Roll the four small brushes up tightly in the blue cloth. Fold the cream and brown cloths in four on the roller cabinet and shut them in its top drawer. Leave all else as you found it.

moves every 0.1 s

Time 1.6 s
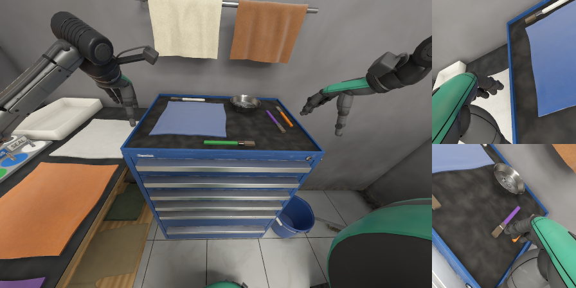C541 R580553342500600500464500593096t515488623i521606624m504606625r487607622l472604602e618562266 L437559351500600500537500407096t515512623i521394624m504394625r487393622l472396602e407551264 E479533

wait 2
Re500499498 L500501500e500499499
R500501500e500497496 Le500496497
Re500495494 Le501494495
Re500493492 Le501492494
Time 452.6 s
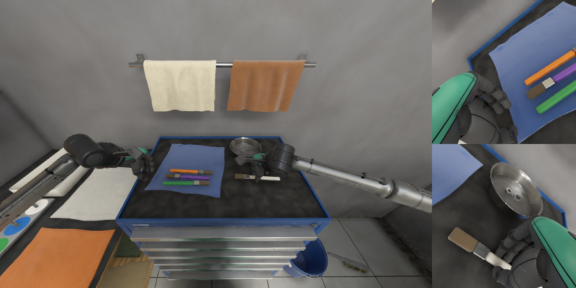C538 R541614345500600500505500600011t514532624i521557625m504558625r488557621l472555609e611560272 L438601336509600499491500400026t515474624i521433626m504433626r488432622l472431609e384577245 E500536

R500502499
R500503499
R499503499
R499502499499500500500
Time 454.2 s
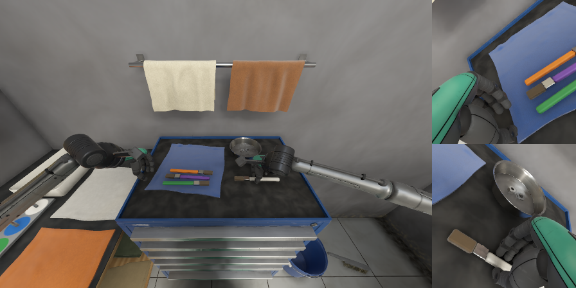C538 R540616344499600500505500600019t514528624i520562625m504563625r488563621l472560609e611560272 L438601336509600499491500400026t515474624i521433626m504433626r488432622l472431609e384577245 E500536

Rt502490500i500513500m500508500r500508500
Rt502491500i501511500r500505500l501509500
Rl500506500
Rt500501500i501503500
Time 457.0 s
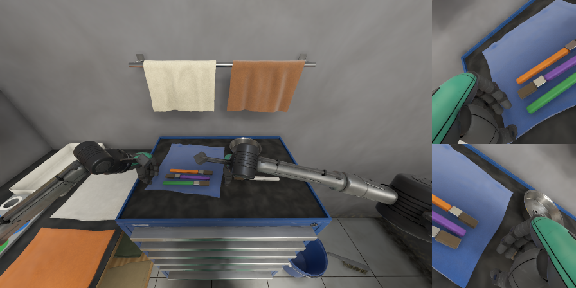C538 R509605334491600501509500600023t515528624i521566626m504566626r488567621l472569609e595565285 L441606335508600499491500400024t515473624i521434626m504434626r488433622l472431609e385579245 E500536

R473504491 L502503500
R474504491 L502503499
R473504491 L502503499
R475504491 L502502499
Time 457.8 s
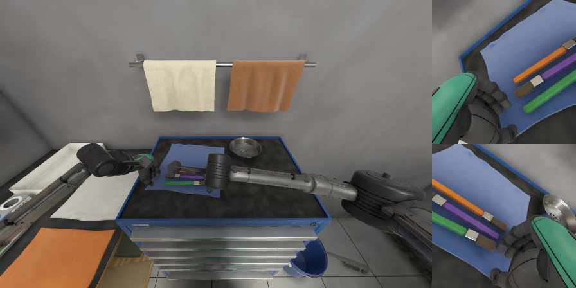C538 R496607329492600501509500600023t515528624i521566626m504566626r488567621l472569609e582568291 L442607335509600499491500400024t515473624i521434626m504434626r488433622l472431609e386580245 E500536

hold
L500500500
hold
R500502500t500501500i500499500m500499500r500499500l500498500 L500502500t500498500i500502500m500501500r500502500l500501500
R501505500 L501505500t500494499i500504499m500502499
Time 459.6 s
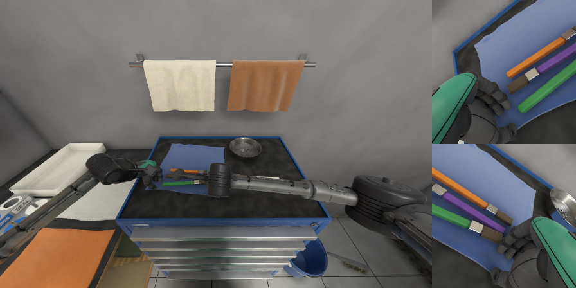C538 R496615330491600501509500600021t515529624i521565626m504565625r488566621l472567609e583570289 L442615336509600499491500400021t515471624i521435625m504435625r488435622l472432609e387582243 E500536

R500502499 L500502500
hold
R500502500 Lm500499500
Ri501500499
Rm501500500
hold
Lt500500501
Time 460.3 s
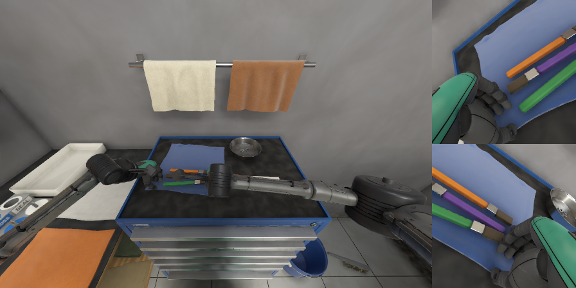C538 R496615330491600501509500600021t515529624i522565625m505564625r488566621l472567609e583570289 L442615336509600500491500400021t515471625i521435625m504435625r488435622l472432609e387582243 E500536

Rt499500500
Li499500500m500499501
Rt499503500i499499501m499498501r500498500l500496500 Lt500497500i500503500m500501501r500503500l500503500
Rt500505500i499497501m499496501r500495500l500494500 L500502501t500493500i500505500m500504501r500505500l500505500
R500502501 Li500505500m500505500r500505500l500505500
Rt500505500i500494500m500495500r500495500l501494500 L500503501t500494500i500506500m500505500r500505500l500505500
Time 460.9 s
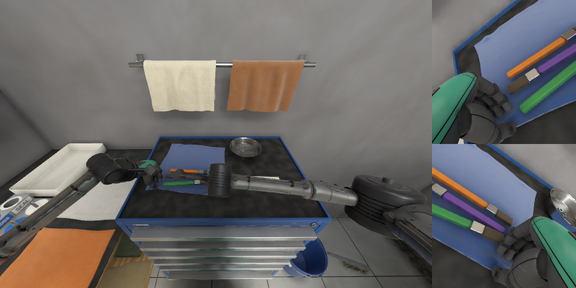C538 R496615330491600501509499600014t515532624i521562626m504561625r488562621l472562609e583570290 L442615336509600500491500400012t515466625i521439626m504439625r488439622l472437609e387583243 E500536

R500502501t500504500i500494500m500495500r500495500l501494500 L500503501t500494499i500506500m500505500r500505500l500505500
R500502501t500504500i500494500m500495500r500495500l500494500 L500502502t500494499i500506499m500504500r500505500l500505500
R500502502t500505500i500493500m500496501r500495500l500494500 Lt500494499i500506499m500504500r500505500l500506500
R500502502t500505500i500493500m500496501r500495500l500494500 L500502501i500506500m500504501r500505500l500506500
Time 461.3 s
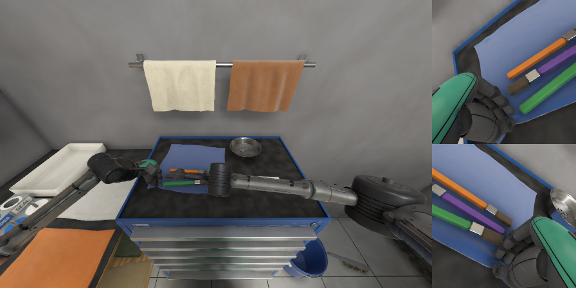C538 R496615331491600501509499600004t515537625i521556626m504555625r488556622l472555610e583570290 L442615337509600500491500400002t515461625i521444626m504444625r488445622l472443609e387583244 E500536

Rt500505500i500493499m500496501r500495500l500494500 L500502501t500494500m500504501r500505500l501506500
R500503501t500507499i500493498m500495500r500495500 L500503501t500498499i500508498m500505500r500506500l501506500
R500503501t500509499m500494500r500495500 L500503501m500506500r500506500
R500502502t500506499i500496499m500499500r500496500 L500503502i499505498m500506499
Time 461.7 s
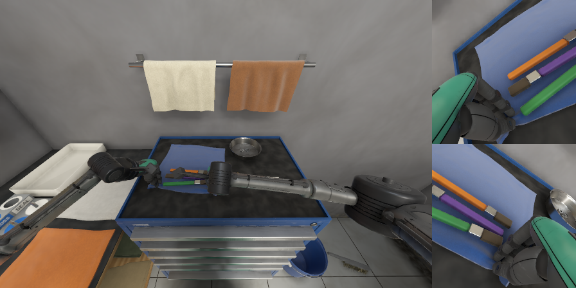C538 R496615331491600501509499600000t515537626i521552626m504551626r488550622l472549610e583570290 L442615337509600500491501400000t516463626i522448626m504448626r487451622l473450610e388583244 E500536

Rt501515495i499492497m500498498r500497500 Lt500490497i499505498m500501499
R500503501t502523491i499487495m501495497 Lt501481495i499509497m500502498
Rt502528489i498485494m501493497 Lt502473490i499513495m501503497
Rt502527489 Lt502473489i498514494m501505497
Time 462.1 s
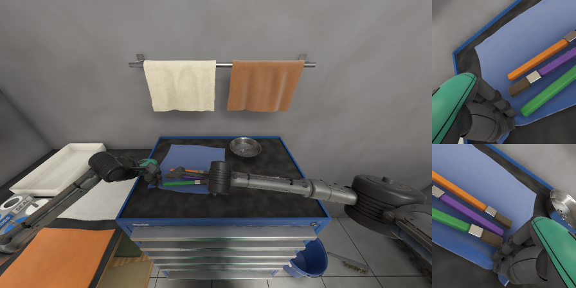C538 R496615332491600501509500600000t516539626i522551626m504550625r488547622l472549610e583570290 L442615338509600500491500400000t516462626i522448626m504449625r487453622l473451609e388583245 E500536

Rm500494497
R500503501500500499500
Li499515494
hold
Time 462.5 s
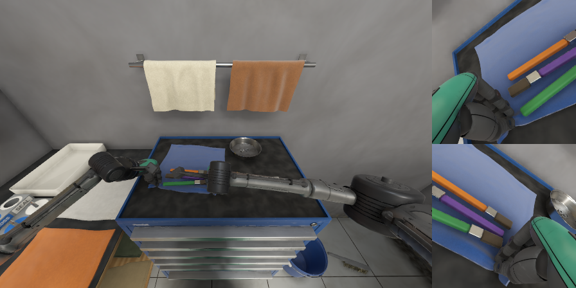C538 R496615332491600501509499600000t514539626i519550625m504550625r488547622l472549610e582570290 L442615338509600499491500400000t516461625i521447626m504449625r488454622l473451609e388583245 E500536

R501501501 L500501501
R501499501 L500499502499500501500
R501497502 L501497502
R501495502 L501495502
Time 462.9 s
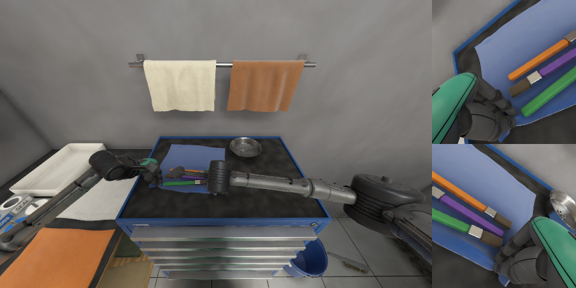C538 R496614332491600501509500600000t514539626i519550625m504550625r488547622l472549610e582570290 L443615338509600499491499400000t517460625i524448626m505449625r488454622l473451609e388583246 E500536

R500494502 L501494501
R500494501 L500493501
R499494502499500500500 L501493502
R500494502 L501494502500501501500
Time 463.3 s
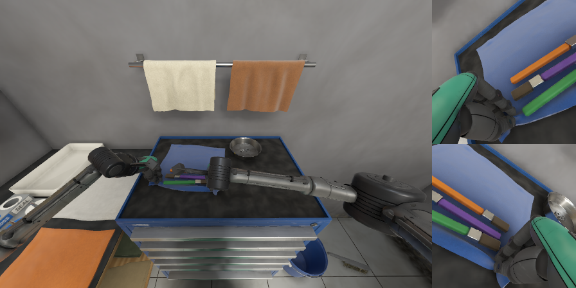C538 R497612332491600501509500600000t514539626i519550625m504550625r488547622l472549610e582569290 L443612338508600499491499400000t517460625i524447626m505449625r488454622l473451609e388583247 E500536

R500494503 L501495503
R500495503 L500496503
R500496504 L500495504
R500496505 L501496504
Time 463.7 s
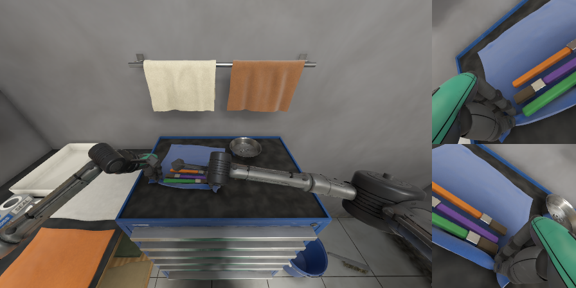C538 R496610334491600500509501600000t514539626i519550625m504550625r488547622l472549610e582568291 L443610339508600498491499400000t517460625i524447626m505449625r488454622l473451609e389583248 E500536

R501496505 L501496505
R501497505 L501497505
R501497505 L500496506
R500497505 L500497505
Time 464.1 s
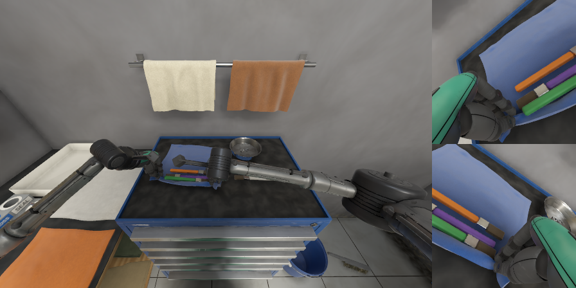C538 R497609336491600500509501600000t514539626i519550625m504550625r488547622l472549610e582568291 L443609342508600498491499400000t517460625i524447626m505449625r488454622l473451609e390583251 E500536

R500497505 L500497505
R500497505 L501497505
R501498506 L501497505
R501498506 L501498506
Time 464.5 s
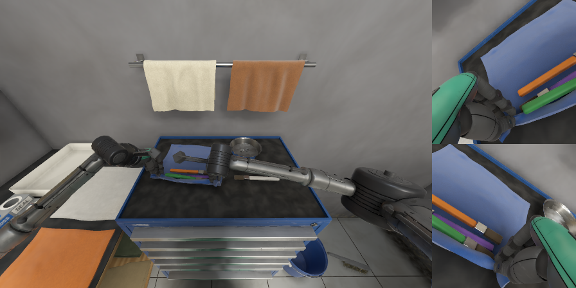C538 R497608338491600500509501600000t514539626i519550625m504550625r488547622l472549610e581567292 L443608344508600498491499400000t517460625i524447626m505449625r488454622l473451609e391583253 E500536

R501499506499500500500 L501499506499500500500
R500499506 L501500506
R500500506499500500500 L500500506499500500500
R500499506499500500500 L500499506
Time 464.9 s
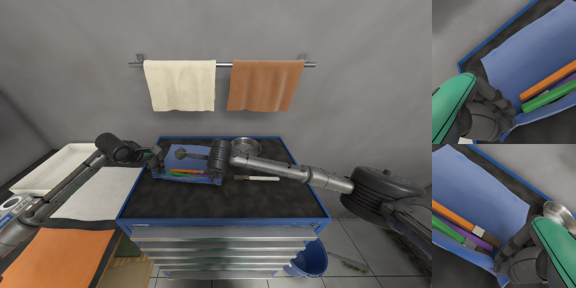C538 R497608340491600499509502600000t514539626i519550625m504550625r488547622l472549610e581567292 L444608346508600497491498400000t517460625i524447626m505449625r488454622l473451609e392584255 E500536

R501499506 L501499506499500500500
R501499507499500500500 L501499506499500500500t501476490
R501500506 L501500506499500500500
R501500506499500500500 L501500506499500500500
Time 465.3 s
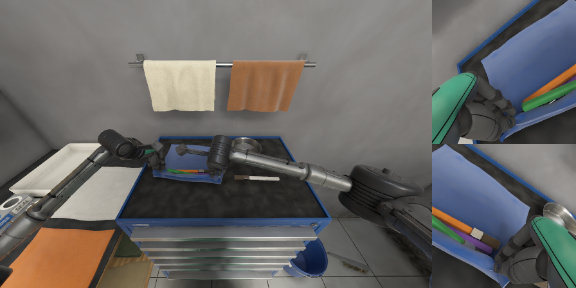C538 R497607343491600497509503600000t514539626i519550625m504550625r488547622l472549610e580566292 L444608349508600496491496401000t517460625i524447626m505449625r488454622l473451609e394584258 E500536

R501500506499500500500e500496502 L500499506499500500500
R501499506 L500499506499500500500
R501499506499500500500 L501500506
R501500506 L501500507499500500500
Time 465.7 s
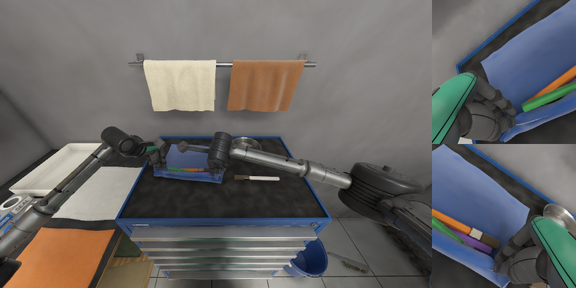C538 R498607345491600496509505599000t514539626i519550625m504550625r488547622l472549610e580565293 L444608351508600494491495401000t517460625i524447626m505449625r488454622l473451609e396584260 E500536

R500500506499500500500 L500499506
R500500506499500500500 L500499506499500501500
R501499507 L501499506499500501500
R501499506499500500500 L501500506499500500500
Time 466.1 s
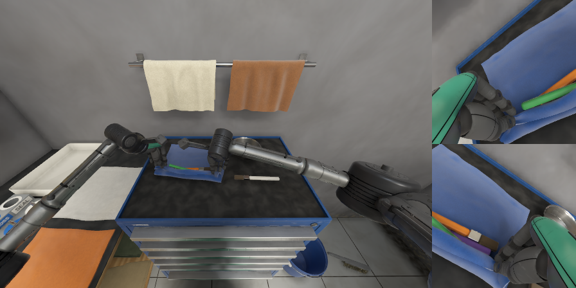C538 R498607348491599495509506599000t514539626i519550625m504550625r488547622l472549610e579565294 L444607354507599493491493401000t517460625i524447626m505449625r488454622l473451609e397584263 E500536

R500499505 L500500505
hold
hold
hold
